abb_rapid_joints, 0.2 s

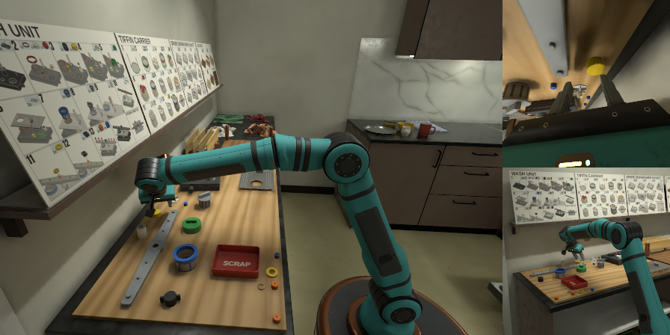R joints 2 22 80 -35 69 82, 913 -147 56, 16 -54 -82, 96 29 0, 51. Camera 574 647 579, 1 -91 -42, -100 -2 2
MoveAbsJ [1.8,22.3,80.5,-35.2,68.9,82.1], vmax, fine, tool0;
g_MoveTo 51.1;

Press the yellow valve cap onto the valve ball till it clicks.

MoveAbsJ [1.2,23.1,79.6,-35.3,69.7,83.4], vmax, fine, tool0;
